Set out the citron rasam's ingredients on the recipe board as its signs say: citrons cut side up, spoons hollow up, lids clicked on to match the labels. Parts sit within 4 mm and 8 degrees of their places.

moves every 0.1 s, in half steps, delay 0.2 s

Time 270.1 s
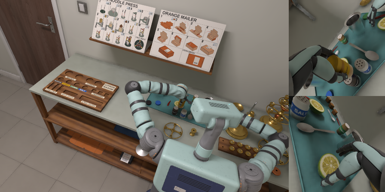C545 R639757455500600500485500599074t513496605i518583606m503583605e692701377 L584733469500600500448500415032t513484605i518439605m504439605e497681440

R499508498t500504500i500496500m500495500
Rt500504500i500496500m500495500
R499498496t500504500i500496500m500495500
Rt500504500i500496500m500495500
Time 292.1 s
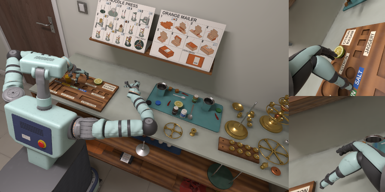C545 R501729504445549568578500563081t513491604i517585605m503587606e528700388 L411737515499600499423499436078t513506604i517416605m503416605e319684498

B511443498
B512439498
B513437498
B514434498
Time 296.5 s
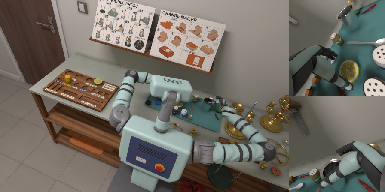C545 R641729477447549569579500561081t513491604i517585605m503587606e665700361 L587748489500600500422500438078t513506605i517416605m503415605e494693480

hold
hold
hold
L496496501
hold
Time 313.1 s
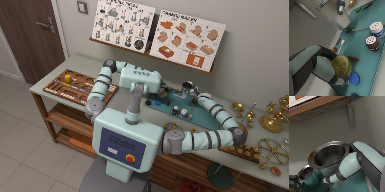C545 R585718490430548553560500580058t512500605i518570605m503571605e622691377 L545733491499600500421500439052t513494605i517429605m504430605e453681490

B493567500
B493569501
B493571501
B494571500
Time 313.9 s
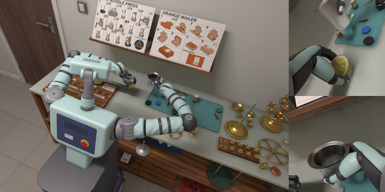C545 R526718508430548552560501580058t512500605i518570605m503571605e563691395 L486733509499600500421500439052t513494605i517429605m504430605e394681508

B494568500
Rt503529499 B494566500
B494563500
R498496497 B494560500
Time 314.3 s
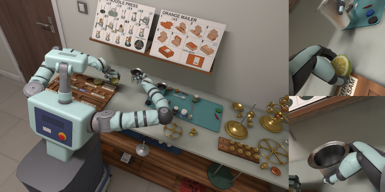C545 R493718518430548552560500580058t512500605i518570605m503570605e533691404 L453733519500600500421500439052t513494605i517429605m504430605e365681517

B494557501
B495552501
B496548500
B496543500
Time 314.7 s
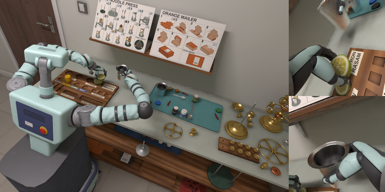C545 R469718525430549552560500580058t512500605i518570605m503570605e509691411 L429733525500600500421500438052t513494605i517429605m504430605e340681524

B496538500
B497533500
B498527500
B498521500
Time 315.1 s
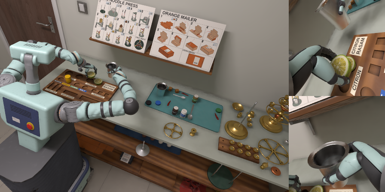C545 R455718529430549552560500580058t512500605i518570605m503570605e492691416 L415733530500600500421500438052t513494605i517429605m504430605e323681529

B498515500
B499509500
hold
hold
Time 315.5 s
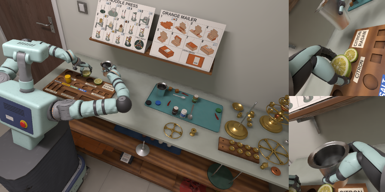C545 R448718531430549552560500580058t512500605i518570605m503570605e486691418 L408733532500600500421500438052t513494605i517429605m504430605e317681531

L500500500
Rt504529499 L499512510
L498526526
L500542540
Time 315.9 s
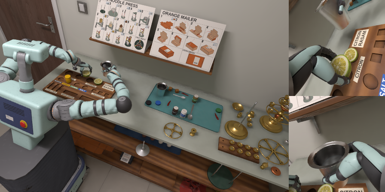C545 R449718531430548552560500580058t512500605i518570605m503570605e485691418 L409734533499600500421500438052t513494605i517429605m504430605e317682531

L504554550499498498500
L502550544
L501534531
L498514516
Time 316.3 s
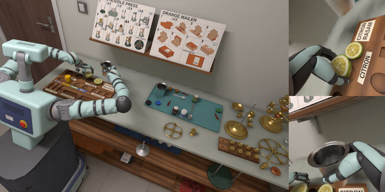C545 R448718531430548552560500580058t514500605i518570605m503570605e485691418 L410745543500600499422499438052t513494605i517429605m504430605e317691533

L498502504
Rt501529499
hold
hold
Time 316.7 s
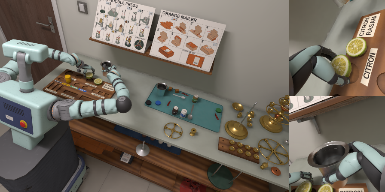C545 R448718531430548552560500580058t514500605i518570605m503570605e485691418 L410748545500600500422500438052t513494605i517429605m504430605e317693533

hold
L496496498
hold
L496494498
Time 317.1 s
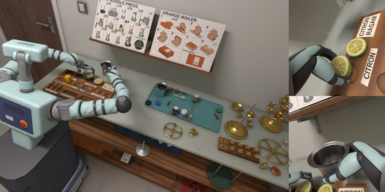C545 R448718531430548552560500580058t513500605i518570605m503570605e485691418 L410748545500600500422500438052t513494605i517429605m504430605e317693533

hold
hold
hold
L496516501
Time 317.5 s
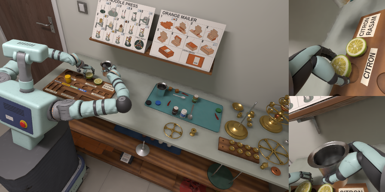C545 R448718531430548552560500580058t513500605i518570605m503570605e485691418 L410748545500600500422500438052t513494605i517429605m504430605e317693533

L497534502
L497534502
L497524499
L498518497
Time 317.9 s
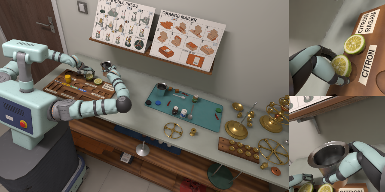C545 R448718531430548552560500580058t513500605i518570605m503570605e486691418 L410754546500600500422500438052t513494605i517429605m504430605e317697534

L498514497
L496506498
hold
L497498499
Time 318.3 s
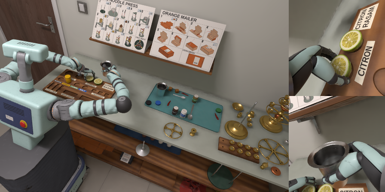C545 R448718531430548552560500580058t513500605i518570605m503570605e485691418 L410757545500600500422500438052t513494605i517429605m504430605e317699534

hold
Lt501491500i500507500m500503500
L499498498500498500500t500497500i500502500m500501500
Rt501529499m501490499 Lt500501500i500499500m500499500
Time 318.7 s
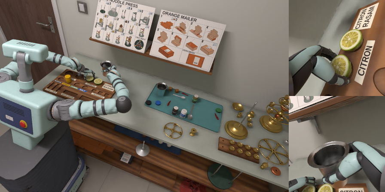C545 R448718531430548552560500580058t513500605i518570605m503570605e486691418 L410757545500600500422500438052t513494605i518429605m504430605e317699534

Lt500501500i500498500m500499500
L496496498t500502500i500498500m500498500
L496496498t500502500i500498500m500497500
R494496499 Lt500506500i500494500m500492500
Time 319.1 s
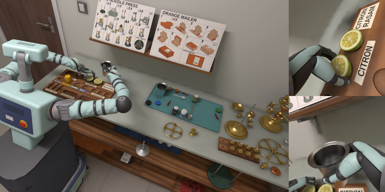C545 R448718531430548552560500580058t512500605i518570605m504570605e485691418 L410758545500600500422500437056t513496605i518426605m504428605e318699534

R481500503500498500500 Lt500511499i500489500m500487500
R466506510 L497492499i500490500
R449512517500496500500 L497474499t500506500
R435514521500492500500 L492456503499500498500
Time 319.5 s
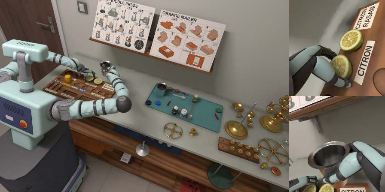C545 R445719532429548552559501581058t512500605i518570605m504570605e486693421 L410757545500600500422500437076t513505604i518416605m503416605e318699534

R427516524502492499500 L470454520487488487500
R424518526502492499500 L445462541474476474500
R423520529500490500500 L431474552466470467500e409512507
R425520528500490500500 L428484554466468463500t500502500i500498500m500498500
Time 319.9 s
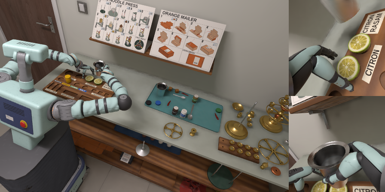C545 R428724539426548547553500585058t512500605i518570605m504570605e485701432 L402748551514598487430500428080t513507604i518414605m503414605e308696535

R425520525500490500500 L430490551468466459500
R425518525500490500500e475530564 L434494548470466458500
R425518525500490500500t503529499e471528565 L434494548473466455500
R425518525500490500500e467530562 L433494547476466453500
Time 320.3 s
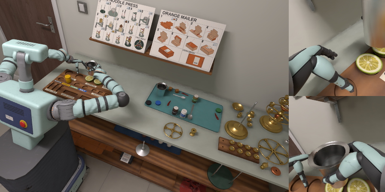C545 R412730545423548541547500588058t512500605i518570605m504570605e481708446 L389746563548583473451500413080t513509604i518414605m503413605e287702534

R427520527502490499500e463530560 L434496546480468451500
R427520524502490499500 L434496546484470453500
R431522522500492500500 L443496537487474463500
R439524521500494500500 L458496527492482474500
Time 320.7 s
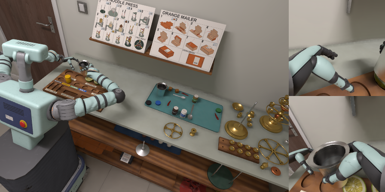C545 R397734550420549535540500592058t512500605i518570605m504570605e473715459 L376745572577560477471500404080t513509604i518415605m503413605e270709528

R457526514500496500500 L478496514497490485500
R474524508500496500500
R489512502
hold
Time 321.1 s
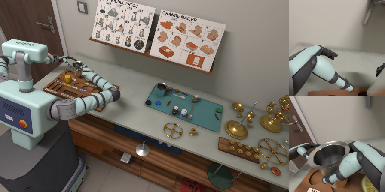C545 R387741554419549532536500593058t513500605i518570605m504570605e466721466 L371744577585549482480500402080t513509604i518415605m503413605e265713525

Rt504529499i499479497m500490498
hold
hold
hold
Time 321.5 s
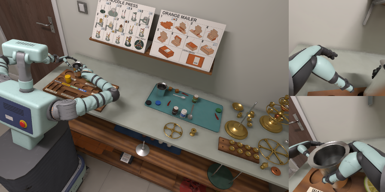C545 R386741554419549532536500593058t514500605i518570605m504570605e466721466 L371744577585549482480500402080t513509604i518415605m503413605e265713525

R502496496 L504498495
L506498494
R502496496t501530498
hold
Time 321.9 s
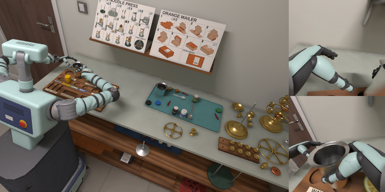C545 R386741554419549532536500593058t514500605i517570606m504570605e466721466 L371745577585549482480500402080t513509604i518415605m503413605e265713525

hold
R502514499506500498500
R501532502509500496500
R500532500
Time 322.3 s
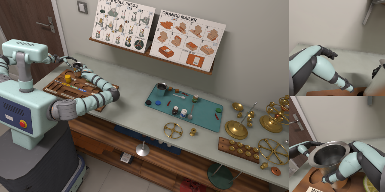C545 R387744554419549533536497593057t514500605i517570606m503570605e466723465 L371745576585549482480500402080t513509604i518415605m503413605e265713525

R501522497
R501518497e497512499
R501514497t500529498e496508501
R501506497502500499500e496504501
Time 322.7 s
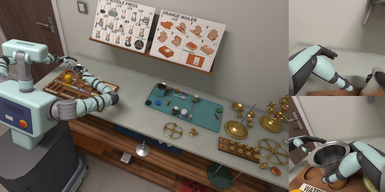C545 R387749555419549534536496593057t514500605i517570606m503570605e465729464 L371744576585549482480500402080t513509604i518415605m503413605e265714525

Re498500501
hold
hold
R501498497t500522500i499484498m501492499 L504474495
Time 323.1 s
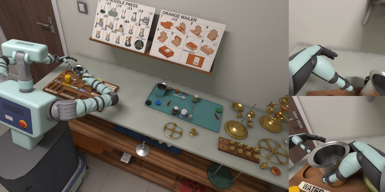C545 R387751555420549534536495593057t514500605i518570606m503570605e464730464 L371745576585549482480500402080t513509604i518415605m503413605e265714525

R501498497t500507501i500495500m500497500 L512450492
Rt500499500i500501500m500501500 L532436484
Ri500501500m500501500 L555432474499500498500
Rt499499500i500502500m500502500 L573450466e551502524
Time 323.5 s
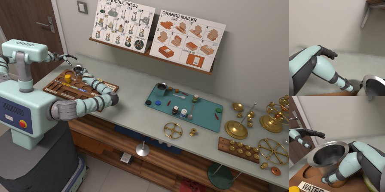C545 R387751555420549534536495593061t514498605i518572606m504571605e464730464 L376734574585549482480500402080t513509604i518415605m503413605e267710526

Rt499498500i500502500m500502500 L583472462
Rt499495500i500507500m500507500 L575486468
R504494495t499493498i500514499m500516499 L556494475
R519488490t499494499i500513499m500514500 L528496484
